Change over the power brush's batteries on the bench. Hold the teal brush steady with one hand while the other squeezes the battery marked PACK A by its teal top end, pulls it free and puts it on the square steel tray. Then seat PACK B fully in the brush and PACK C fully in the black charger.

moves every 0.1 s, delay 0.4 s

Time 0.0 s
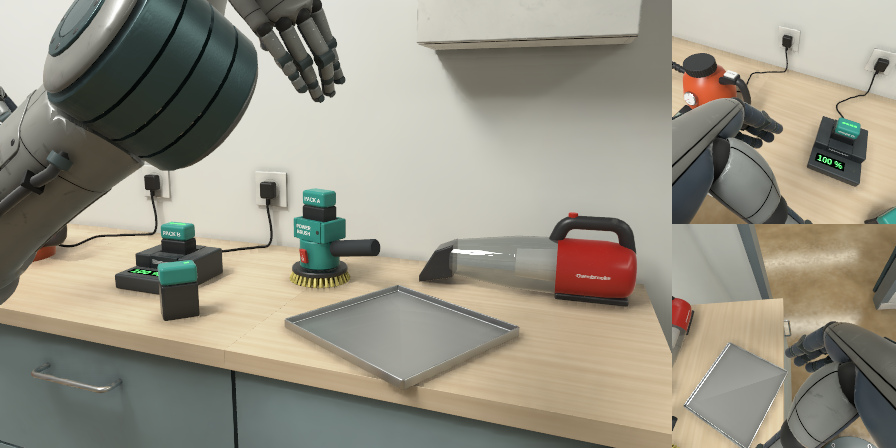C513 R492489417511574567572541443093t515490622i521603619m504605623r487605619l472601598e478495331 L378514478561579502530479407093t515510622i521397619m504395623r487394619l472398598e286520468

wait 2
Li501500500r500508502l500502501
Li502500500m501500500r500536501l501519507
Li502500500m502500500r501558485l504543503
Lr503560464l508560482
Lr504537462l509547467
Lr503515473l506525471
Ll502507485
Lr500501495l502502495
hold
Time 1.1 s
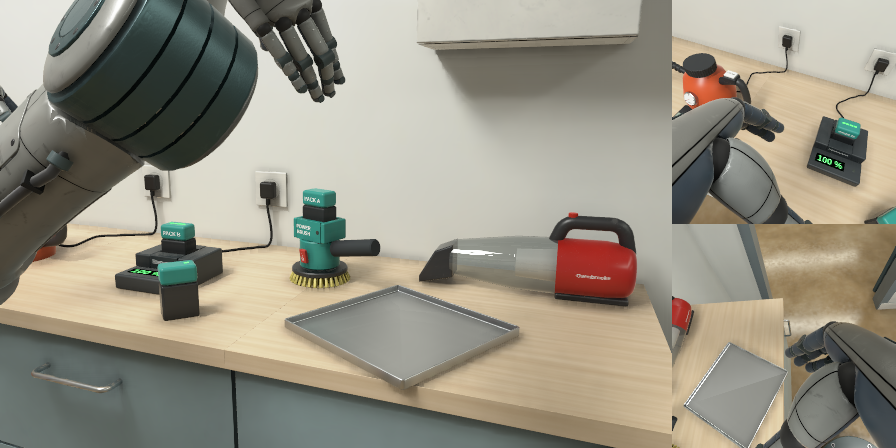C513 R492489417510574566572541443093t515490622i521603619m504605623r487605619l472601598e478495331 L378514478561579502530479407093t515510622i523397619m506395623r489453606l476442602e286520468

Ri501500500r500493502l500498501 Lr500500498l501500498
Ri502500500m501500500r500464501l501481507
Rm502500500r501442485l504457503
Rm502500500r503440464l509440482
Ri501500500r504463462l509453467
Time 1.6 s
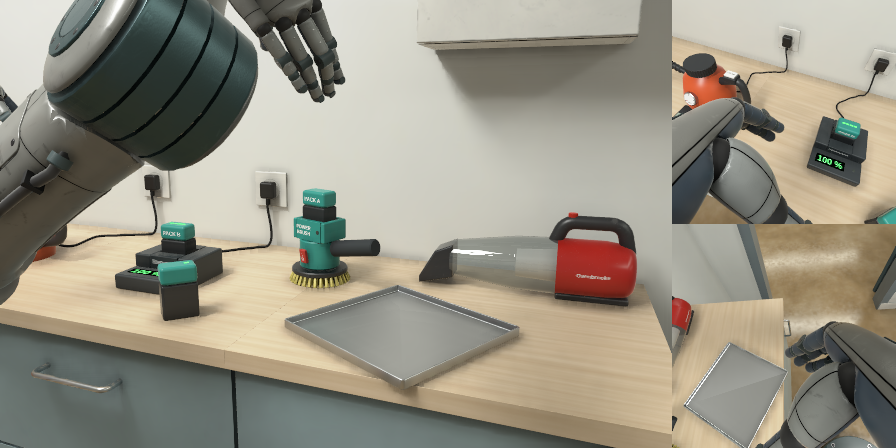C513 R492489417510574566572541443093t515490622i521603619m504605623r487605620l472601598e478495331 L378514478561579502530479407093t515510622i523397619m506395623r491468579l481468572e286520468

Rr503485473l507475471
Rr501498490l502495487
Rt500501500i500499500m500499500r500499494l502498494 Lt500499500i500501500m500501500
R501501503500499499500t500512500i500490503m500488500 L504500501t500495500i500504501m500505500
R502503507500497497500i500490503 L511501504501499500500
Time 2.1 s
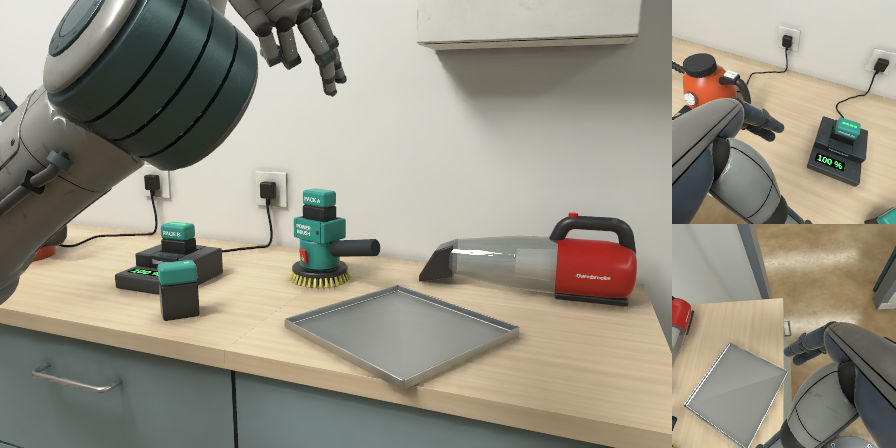C513 R492489417510574566572541443093t515490622i524603619m506605623r491534587l480536581e478495331 L378514478561579502530479407093t515510622i523397619m506395623r491468578l481468570e286520468

R505508513500493495500t500511500m500489500r500499499 L522502508502498499500t500495500m500505500
R508511519501489493500t500512500i500490502m500489500 L533503511503497499500t500499500i500504502m501500500e518479511
R510514524501487491500t500504500i500499500m500498500 L541504514503496499500t500497500m500503500
R511515526501486489500t500513500i499494501m500494500r500499496l501500498 L547505515503496498500
R511514527501485489500t500500499i500497500r500500499l500501500 L547505516504496497500
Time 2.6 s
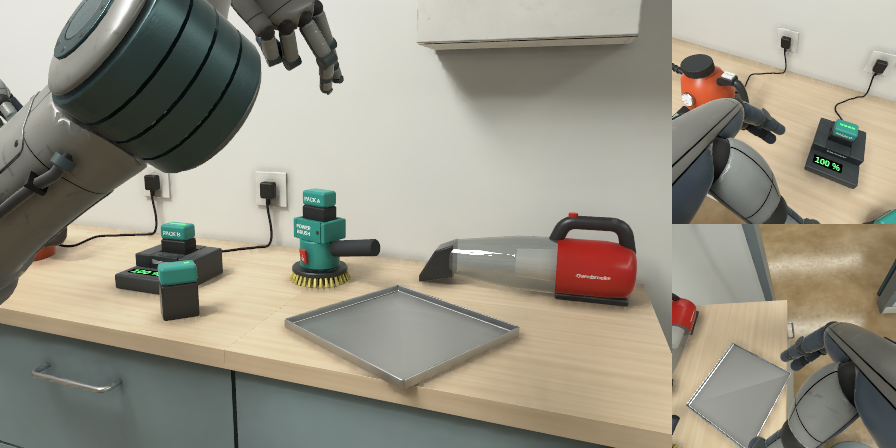C513 R492490419510574567575538446079t515501622i524594622m506594623r491532579l482532571e479496332 L381514479561579503531480407090t515505622i523400620m506400623r491468578l481468570e287518468

R510514527501485489500t500500499 L547504516504495498500m500501500
R510515527502485489500t500498500i500497500r500500501 L547504516504495498500
R510516527502485489500i500498500l501500501 L548506516504495498500
R510517527501485489500t500505500i500496500m500495499r500500499l501500500 L547506516504496497500
R510518527501485489500t501516498i500490500m500490498r500499496l501499497 L547507516504496497500
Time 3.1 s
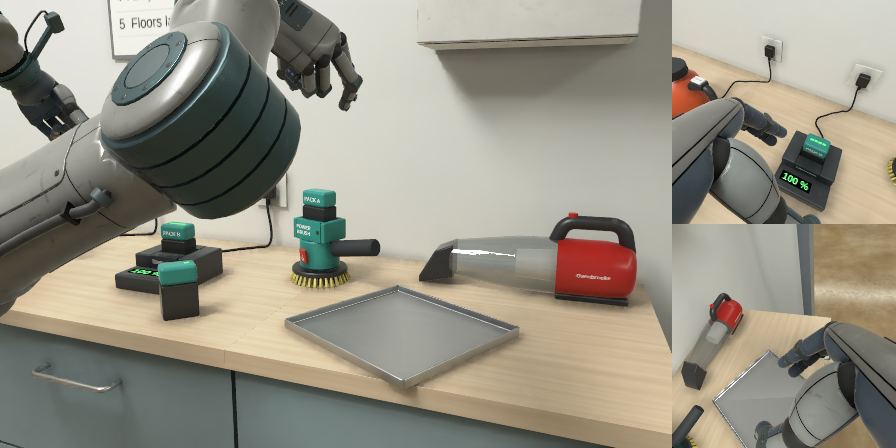C513 R497497433506572569592524468060t515511622i523586623m506585623r491531577l481532570e484503335 L405517487562577512537485408084t515502622i523404621m506403623r491468578l481468570e301504475

R510519528502485489500t500499500i500501500m500501500r500500499l501500500 L546508517504495498500
R511521527502485489500t500495501i500503500r500500501 L546509516505495498500
R511524527501485489500t499492501 L547510516505496498500
R511526527501485489500t500497500 L546510516504496498500
R511527527502485489500 L545511517504495498500
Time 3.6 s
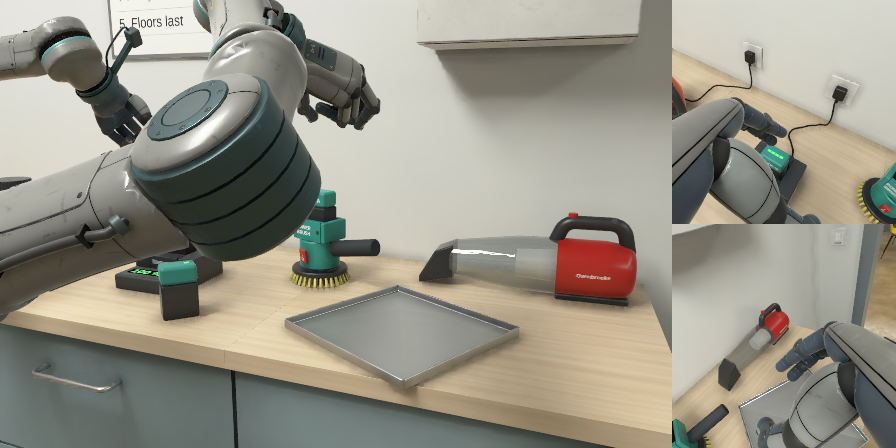C513 R502506448500570572600504495044t516519621i524579623m506578622r491531576l482532569e487510336 L431520496563574523544490411084t515502622i523404621m506403623r491468578l481468570e325494480

R510529527502485489500 L545512517504495498500
R511531527501485489500 L546513516504496498500
R511533528501486489500 L546513516504496498500
R511534528502486488500e505513512 L544512516504496498500
R511535528502485488500e505513515 L541511515504496498500
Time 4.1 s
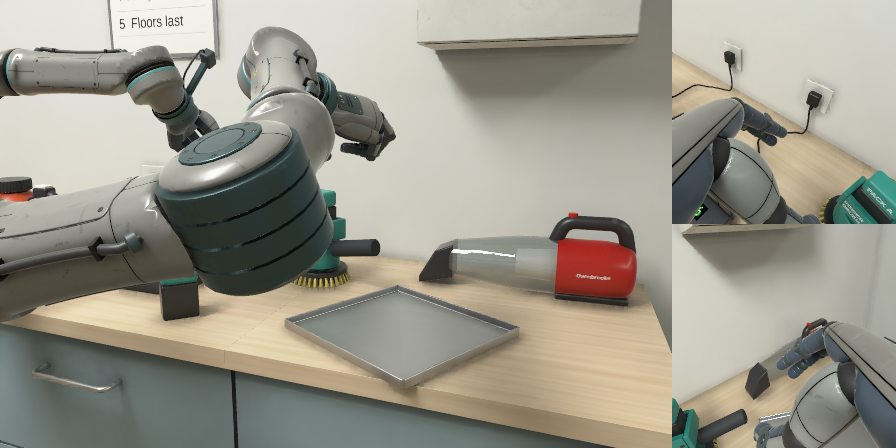C513 R508520463494569572596484523058t515511622i524583623m506584623r491531578l482532570e489516338 L456526506563571533551495414084t515502622i523404621m506403623r491468578l481468570e351493479

R511535527501485489500e505513519 L532509512504497498500
R510534527501485489500e504510521 L522505509503498498500
R510533527501486489500 L511502506
R509531526501486489500
R507525521501489491500 L500499501
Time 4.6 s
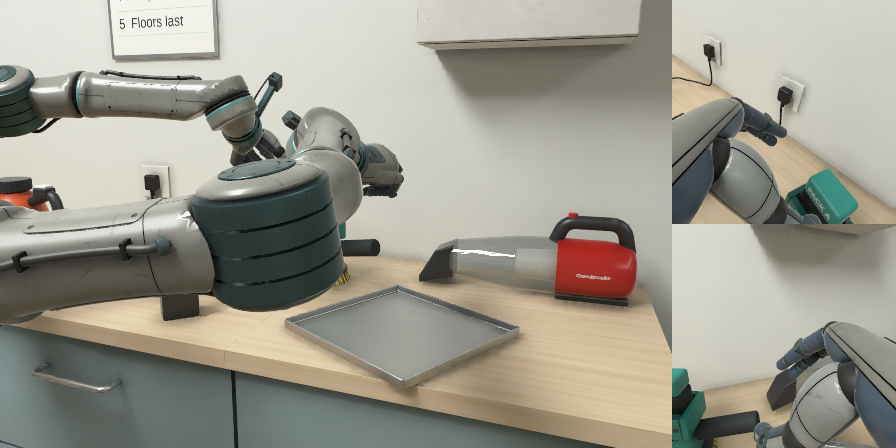C513 R513537478488569571580465548058t515511622i524584623m506584623r491531578l482532570e492522344 L480533514562567542557499418084t515502622i523404621m506403623r491468578l481468570e376500473

R506517514501493494500
R505508507501496497500
R503502503
R501500501500500499500
hold
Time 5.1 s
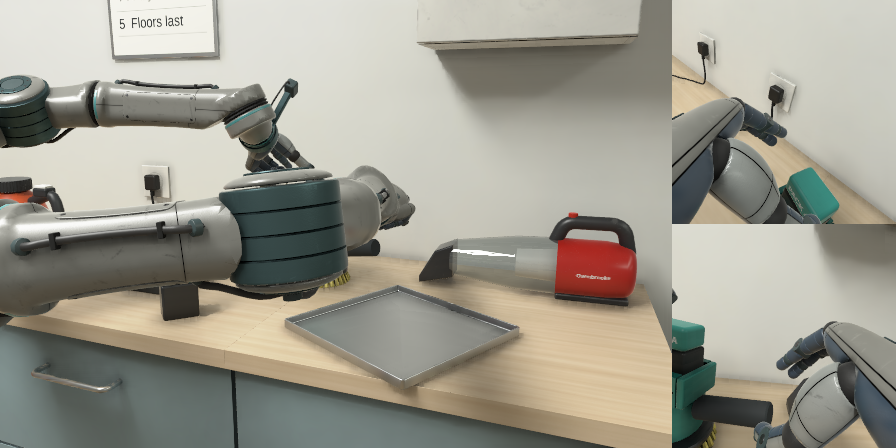C513 R517554491484571569559451564058t515511622i524584623m506584623r491531578l482532570e493524357 L484534516562565544558500419084t515502622i523404621m506403623r491468578l481468570e383504470

hold
R500501500
R498505503
R496509508t500501500i500501500
R494514513t500506500i500499500m500497500r500500499
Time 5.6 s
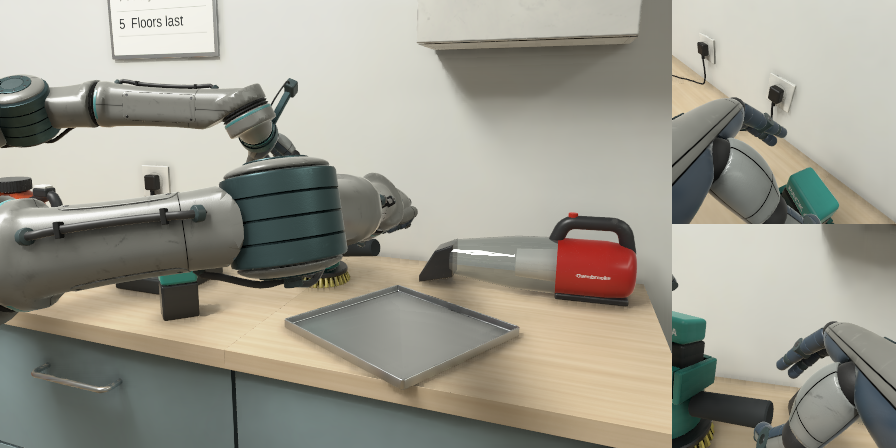C513 R518555493484571569557450565058t515511622i524584623m506584623r491531578l482532570e493522360 L484534516562565544558500419084t515502622i523404621m506403623r491468578l481468570e383504470

R493516516500501500500t500502500i500498500m500498500
R494516516t500506499m500497499
R496513514500501500500t500498500i500501500m500499500
R496511512t500503500i500499500m500497500r500500499
R497509509t500497501i500499500m500501501r499500500
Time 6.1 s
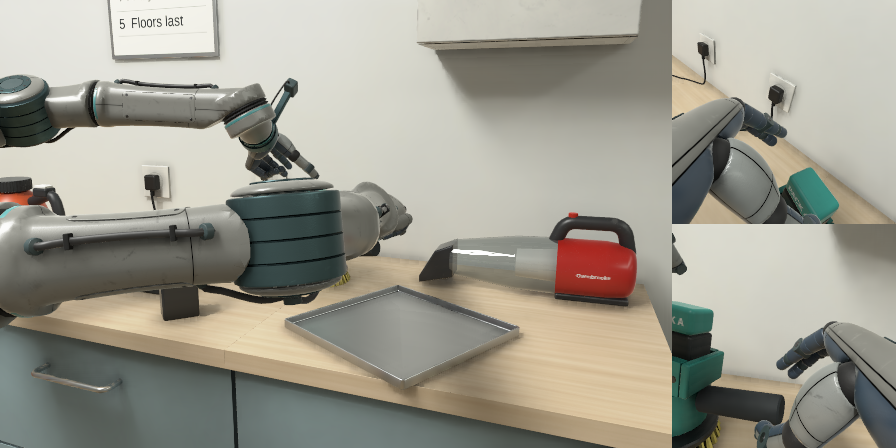C513 R516560496484571569557450565054t515514622i524583623m506583623r491531578l482532570e493527363 L484534516562565544558500419084t515502622i523404621m506403623r491468578l481468570e383504470

R497505505t500498500i500499500r499500500
Rm500502500r500499500
Rr501500500
hold
Rt500505500i500497500m500495500
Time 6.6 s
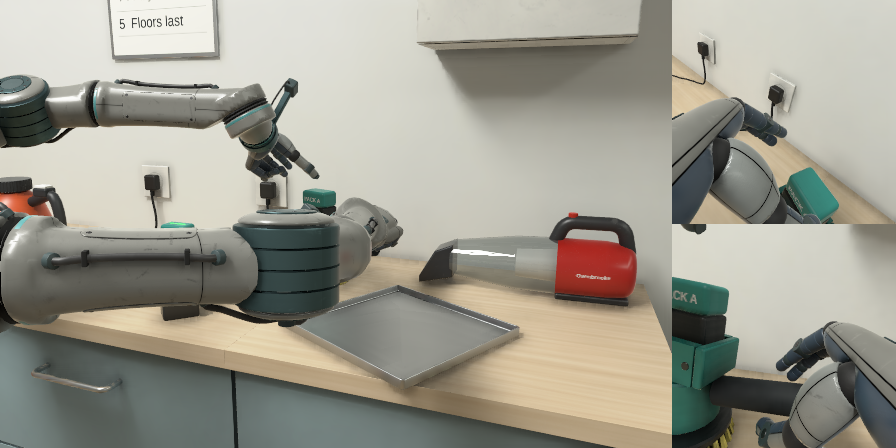C513 R513566503485571569558450565051t515515622i524582623m506581623r491531578l482532570e492535369 L484534516562565544558500419084t515502622i523404621m506403623r491468578l481468570e383504470

Rl500500501
Ri500497500m500495500
Ri500497500m500495500
Ri500496500m500495500
Ri500495500m500495500
Rt500502500i500494500m500495500
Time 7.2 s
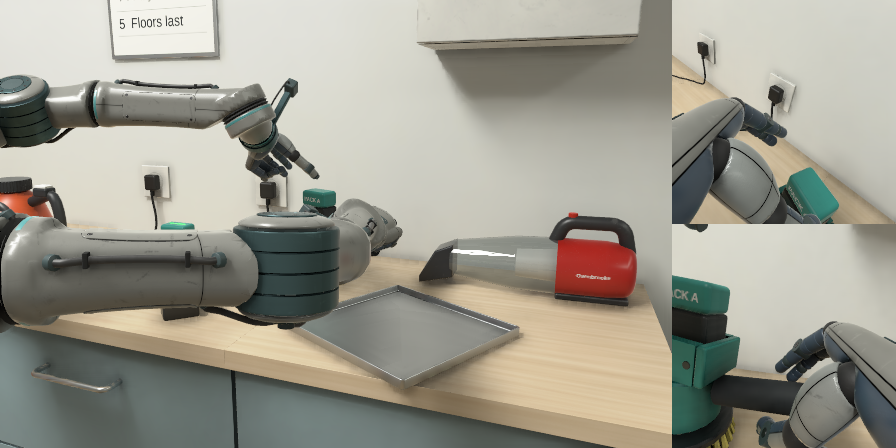C513 R513566503485571569558450564046t515517622i524579623m506578623r492531579l482532570e492535370 L484534516562565544558500419084t515502622i523404621m506403623r491468578l481468570e383504470

Rt500504500i500494500m500495500
Rt500505500i500493500m500495500
Rt500505500i500493500m500495500
Rt500505500i500493500m500495500
Rt499500500i500493499m500499500
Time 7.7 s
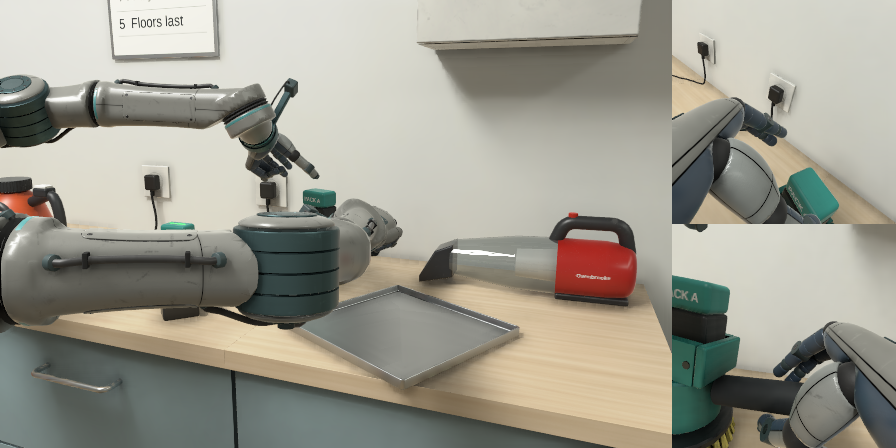C513 R513566503485571569558450564037t515519622i524572623m506570623r492531579l482532571e492535370 L484534516562565544558500419084t515502622i523404621m506403623r491468578l481468570e383504470

Rt500506498i500496499m500496498
Rt501519494i499491498m500491496r500499496l501500497
Rt503531489i498486496m500486494l502499496
Rt503533487i497484495m499485493r500499496
Ri497483495m499484493r500499496l502499496
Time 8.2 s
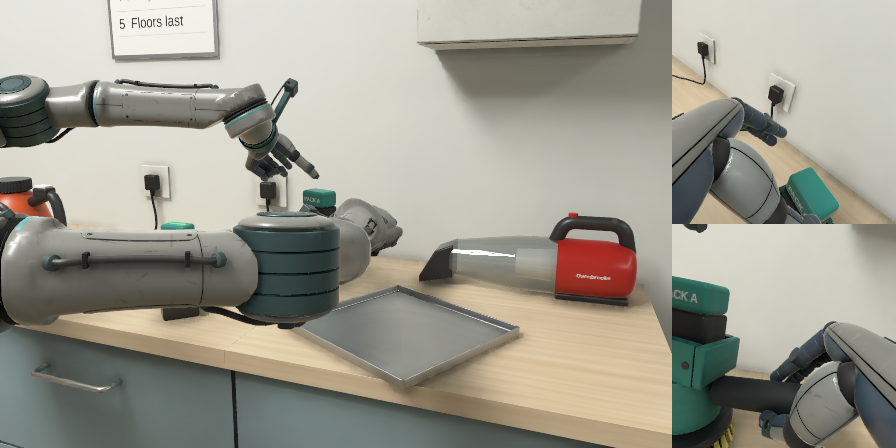C513 R513566503485571569558450564028t515522623i524564623m506566623r492531579l482532571e492535370 L484534516562565544558500419084t515502622i523404621m506403623r491468578l481468570e383504470

R497501499499502500500r500499496l501499496
R496501498499505500500r500499496l501499496
R493502496500507500500r500499496l501499496e499522492
R492501495500508500500r500499496e499521494
R492501495500509500500r500499496l501500498
R492501496500509500500r500499496l500501498
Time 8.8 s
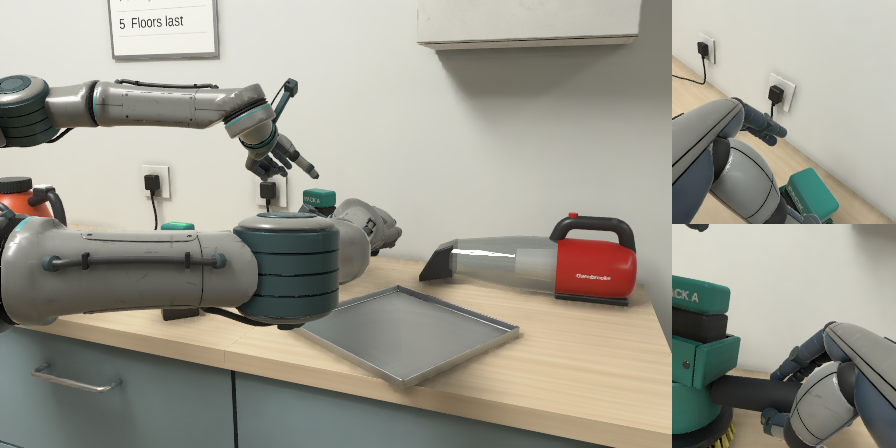C513 R513566503485571569559450564025t515525622i524564623m506565623r492530573l484531564e492536369 L484534516562565544558500419084t515502622i523404621m506403623r491468578l481468570e383504470

R493501496500508500500
R494501497501506500500t504531487r500500496l500501499
hold
R499500500500501500500
hold
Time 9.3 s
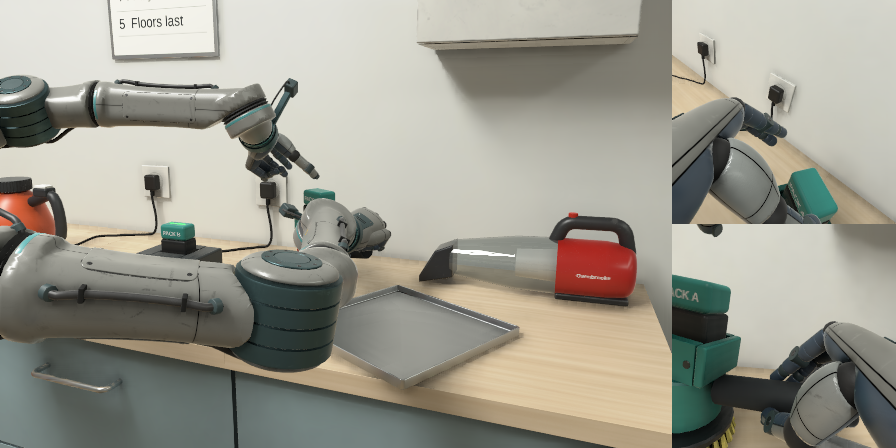C513 R510566500496571570568451554025t515525622i524564623m506565623r492528568l484530559e492544366 L484534516562565544558500419084t515502622i523404621m506403623r491468578l481468570e383504470

Rr499500497l500500499
hold
L503505502
L507510503t500496500i500504501m500505500
L512516505t500492501m500504500r500501499
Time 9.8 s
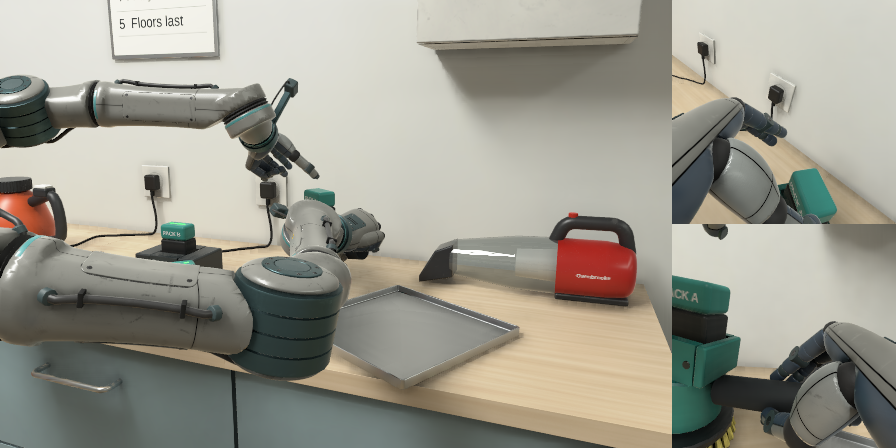C513 R509566499500571570571450550025t515525622i524564623m506565623r492528565l483531557e492545365 L484534516562565544558500419084t515502622i523404621m506403623r491468578l481468570e383504470

L514520506500501500500t500496500r500501500
L513520507t500491500i500505501m500505500r500501499l501500499
L511516507t500502499i500501500m500501500r499500500l501500500
L508513506t500502500i500499500r500499500
L506511504t500504500
L503506502
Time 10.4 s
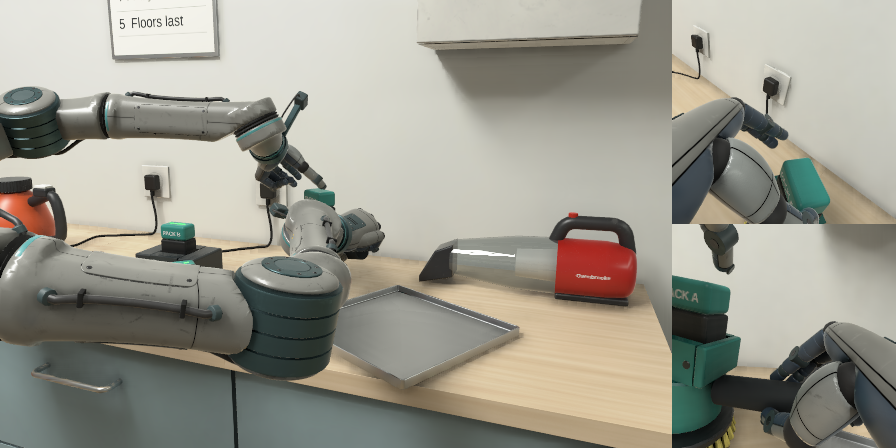C513 R509566499500571570571450550025t515525622i524564623m506565623r492528564l483531556e492545365 L489540518562565544558500418074t515496623i523408622m506407623r491469578l481468570e388509468

Ll500500501
L500500501r500501500
hold
hold
Lt500495500i500505501m500505500
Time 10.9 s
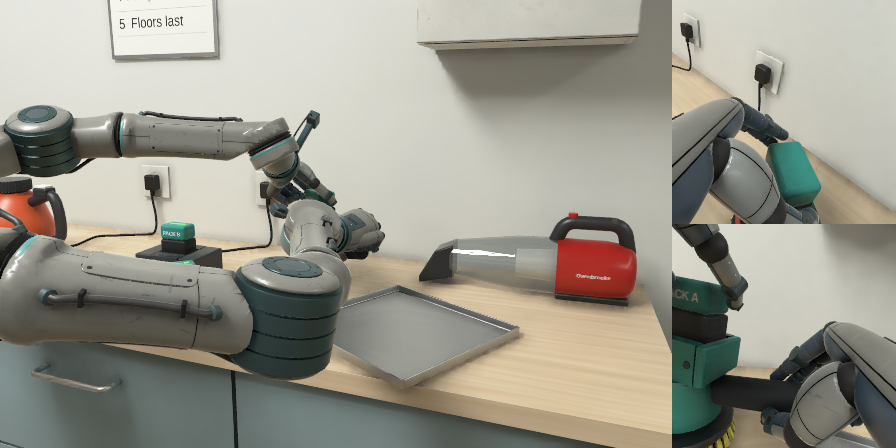C513 R509566499500571570571450550025t515525622i524564623m506565623r492528564l483531556e492545365 L493547520562565543557500418074t515497622i523408622m506408623r491468578l482468570e392515465

Lr500500499
Li500505501m500505500
Lt500497500m500505500
Lm500505500
Lt500498500m500505500
Lt500497500m500505500
Lt500497500m501500500
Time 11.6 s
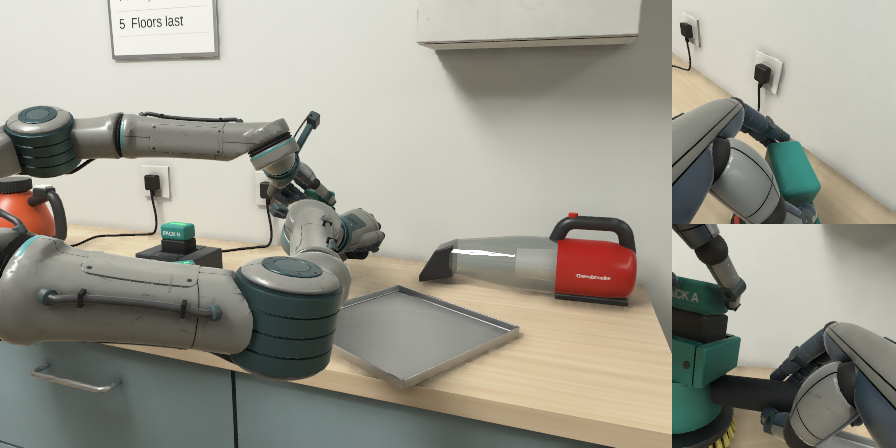C513 R509566499500571570571450550025t515525622i524564623m506565623r492528564l483531556e492545365 L493547520563565544557500418066t515493622i523413623m506413623r492469578l482468571e392515465

Lt500496500i500496500
Lt500490499i500501500m500506499r500500498l501500499
Lt501478496i500509501m499513498r500501496l502501497
Lt502469493i499515501m499519496r500501496l502501496
Lr500501496l502501496
Lt502469492i499512500m500519495r500501496l502501496
L500499500r500501496l501501496
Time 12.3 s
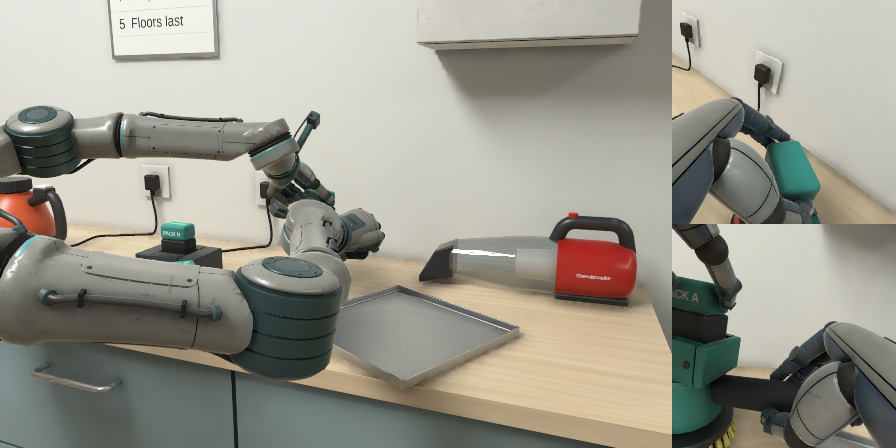C513 R509566499500571570571450550025t515525622i524564623m506565623r492528564l483531556e492545365 L493547520563565544557500418057t515487622i523413623m506417623r492469578l482468570e392515465

L500493500r500501496l501501496
L500485500r500501496l501500497
L500478500i500510500r500501496l501500497
L499475499r500501496
L499476500
L500481500t503469491r500500496l500499499
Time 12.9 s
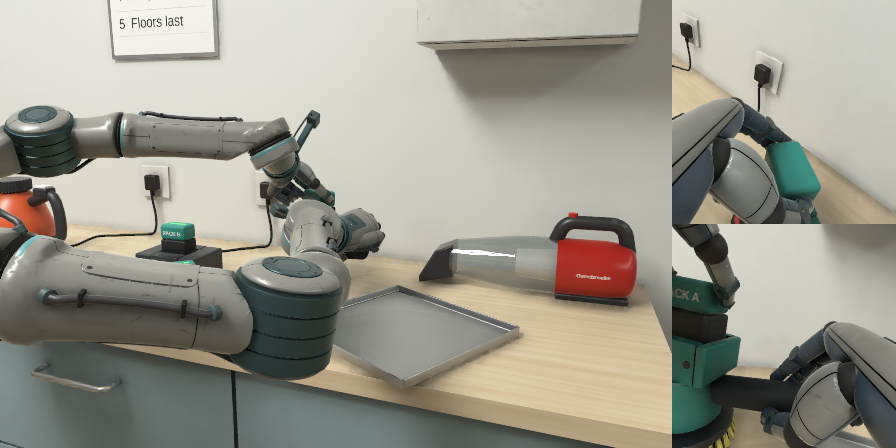C513 R509566499500571570571450550025t515525622i524564623m506565623r492528564l483531556e492545365 L493546520562565543557500418054t515487623i523417624m506419623r492471571l483470562e392515465

Rt505531488i497482495r500501499 L500490500
hold
Li499510500r500500497l500499499
hold
Rt504524492i498486497m500488496
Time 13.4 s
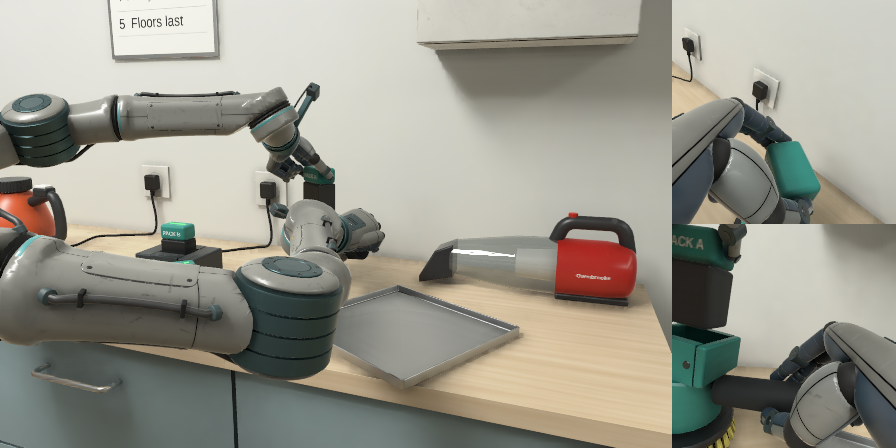C513 R509566499500571570571450550025t515525622i524564623m506565623r492528564l483531556e492545365 L493534520562565543557500418054t515487622i524417624m507419623r492472567l484470559e393511462

Rt501508498i499495499m500496499
Rt500499500i500501500m500501500r500499500
R499501501t500497500i500504500m500503500r500499500
Rt500496499i500507500m500505499r500500499
Rt500486500i500516500m500515500r500501505l500499505
Rt500482500i500524499m500523500r500501506l500500508
Rt500485500i500521498m500521500r499503507l500500508
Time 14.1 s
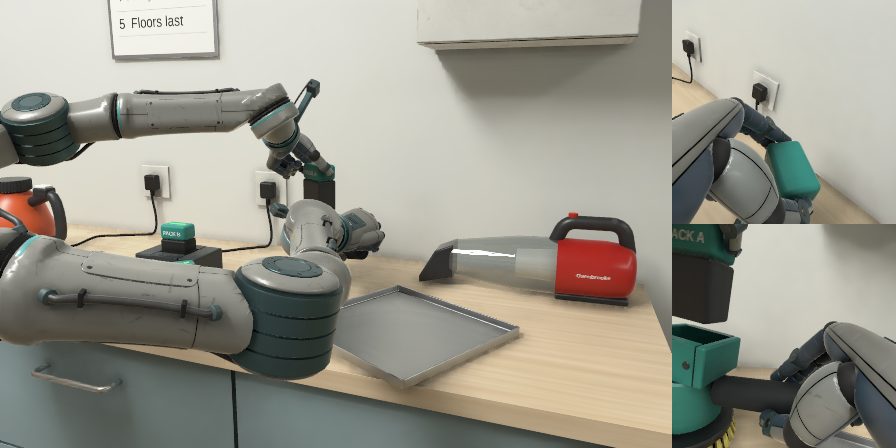C513 R509566499500571570571450550028t515523622i524565623m506566623r492528564l483531556e492545365 L493534520562565544557500418054t515487622i523417624m507418623r492472564l483469556e393511462

Rt500491500r499502507l500502508
Ri500504499r499501507
R500499499t500497500i500502499m500503500l500502505
R500494494r500500502
R500488488l500501502 L500499498500501500500
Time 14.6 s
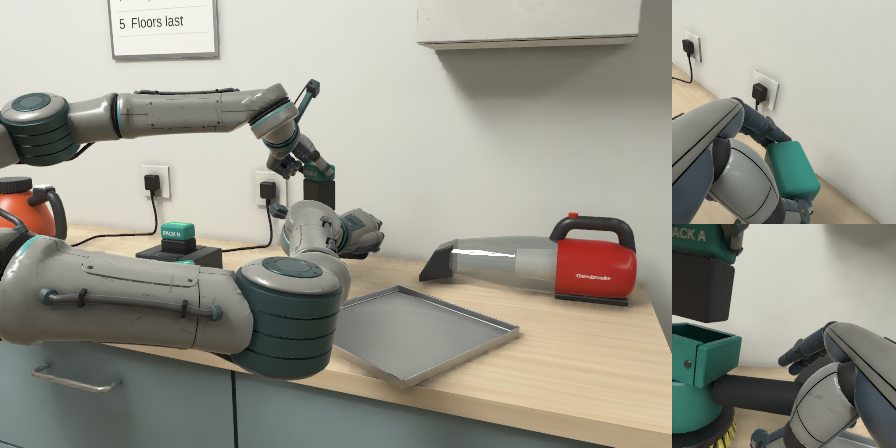C513 R509566499500571570571450550072t515504622i524591622m506591623r492530572l482530564e492545366 L493534521562565544557500418054t515487622i523417624m507418623r492472564l483469556e393511462

R500479479i500501500 L501498494500503500500
R499473471500501501500l500500501e503488473 L502498488500505500500
R499472464500503503500e501489467 L505498478500510500500e489496512
R499474460500505506500 L507499470500514500500
R499475455500507508500 L509499466500516500500
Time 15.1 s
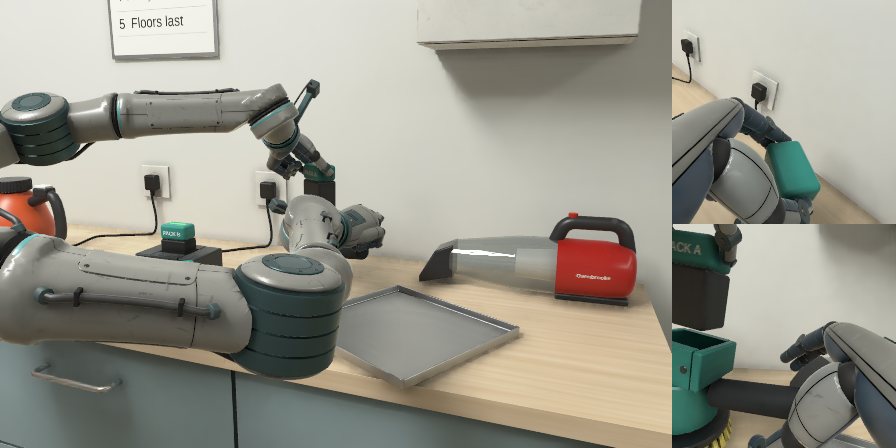C513 R509563496500571570571450550079t515501622i524594621m506595623r491531578l482532569e492544363 L493534520563565543556500417054t515487622i523417624m507418623r492472564l483469556e393511463

R498478452500508510500 L510500464500517500500
R499479450501509511500 L510503461500518500500
R499480449501510512500 L510505461499518500500
R498480450500510512500 L511509460499518500500
R498480451500509511500 L512513459500518500500
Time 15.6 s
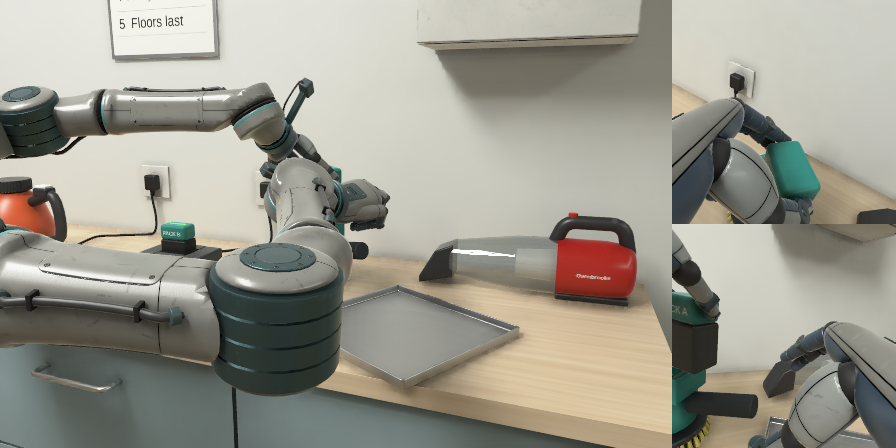C513 R508548474500571571579457543079t515501622i524595621m506595623r491531578l482532570e493537345 L498534506571565528536500407054t515487622i523417624m507418623r492472564l483469556e387508468

R499480451500509511500 L512517459499518500500
R499480450500509511500 L512520458499517500500
R499480450500509512500 L512522458500517500500
R499480450501510512500 L512523459500517500500e506519501
R498481452500509511500e472497471 L511529464499514500500
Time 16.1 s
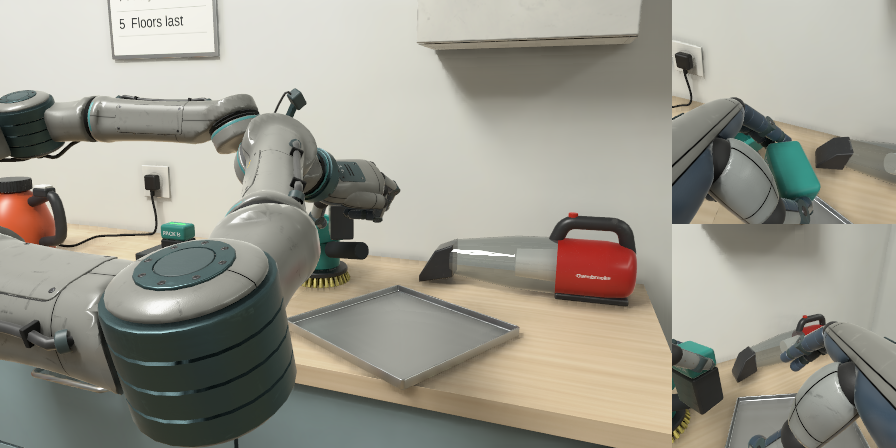C513 R508538447498570572593475527079t515501622i524595621m506595623r491531578l482532570e485531322 L504539482576565502503500400054t515487622i523417624m507418623r492472564l483469556e383509472

R498482457500508510500 L509535471499511500500
R499486468500506507500 L505536483500507499500
R500490478500504505500 L501535494
R500496490 L500526500
L500516501
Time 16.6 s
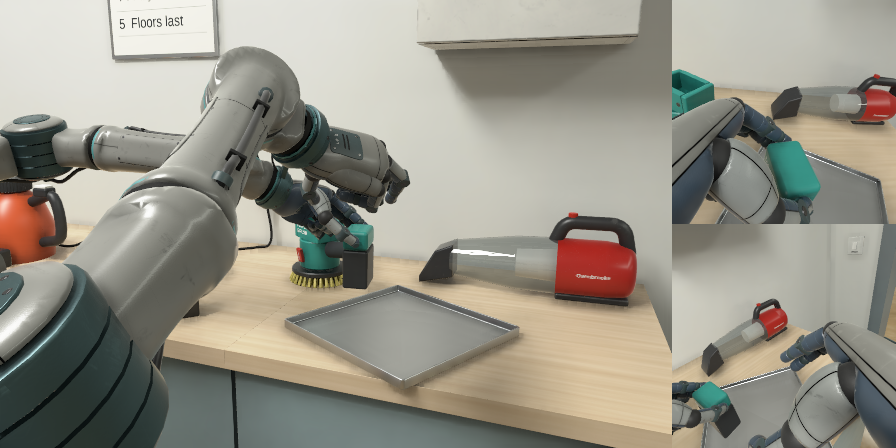C513 R507527420497568573599494509079t515501622i524595621m506595623r491531578l482532570e471529304 L511554460572566479474498404054t515487622i523417624m507418623r492472564l483469556e386518473

L500510501
L499507500
L499504500
hold
L500503500499500501500
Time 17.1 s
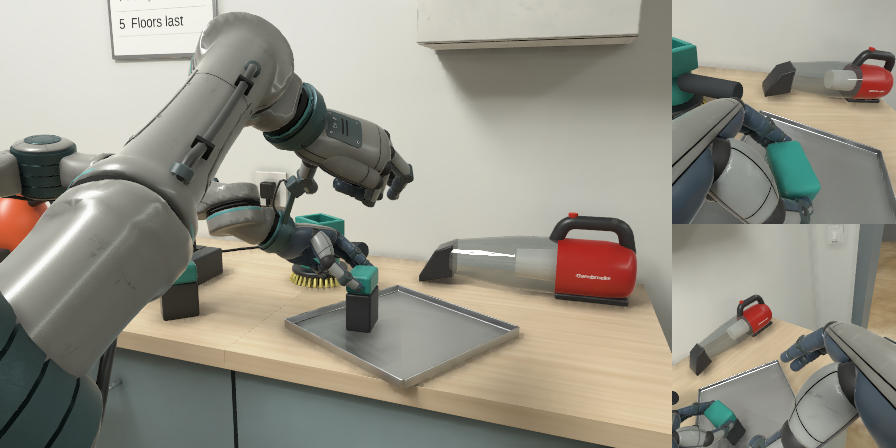C513 R507524413497568573600500504079t515501622i524595621m506595623r491531578l482532570e466529299 L512568457572565476470499405054t515487622i523417624m507418623r492472564l483469556e388526473

hold
hold
Lt501477495i499508500m499514497
Lt500492499i500503500m500505499
Lt500501500i500499500m500499500r500500501
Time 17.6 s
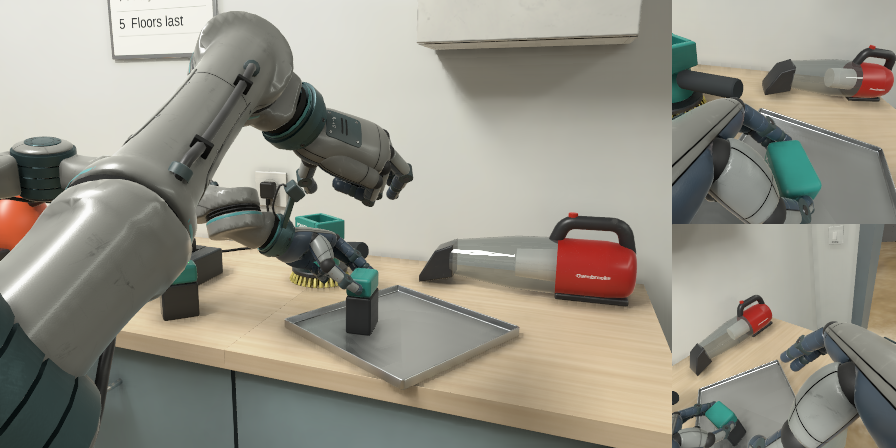C513 R507524412497568573600500504079t515501622i524595621m506595623r491531578l482532570e466529299 L511569457572565476469499405054t516486622i524417624m507418623r492472564l483469556e388527473

Lt500503500i500497500m500497500r500500501
Lt500504500i500496500m500496500r500500499
Lr500500499
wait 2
R499499499 L499499500t500507500i500494499m500494500r500500503l500500502
R497496496 L496494501t499511499i500488497m499490500r500501505l500500504
R495491492 L491486503t499509500i500490498m499491500r499498509l500500509
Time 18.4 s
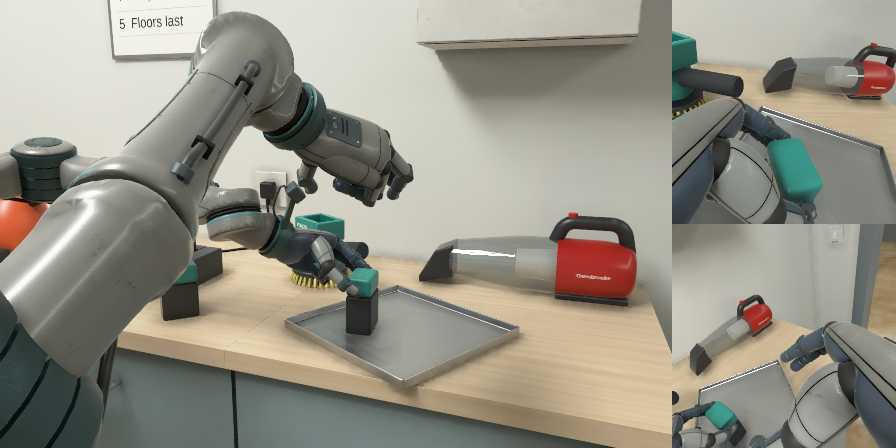C513 R507524413497568573600500504079t515501622i524595621m506595623r491531578l482532570e466529299 L511570457572565476469498405063t517491622i524412623m507414623r492472565l483469557e388527473

R490485488 L484474506i499497499r499498508l500500510e486488511
R487482485 L478467508t499501500r499499503l500500506
R486480484 L471468512500496500500r500499503l500500504
R487480483 L466473515500491500500r500499502
R487480483e499505499 L465485517500486501500r500499502
